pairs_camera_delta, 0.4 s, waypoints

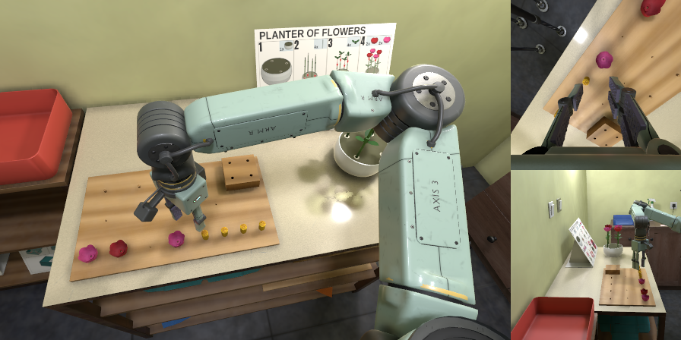R -136 97 567, -5 59 81, -78 -53 34, 43. Base. Camera 629, 6 -58 -81

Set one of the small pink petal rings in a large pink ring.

position x=-42 y=+38 z=+16 rotation rx=-0.2 ry=+2.4 rz=+4.1
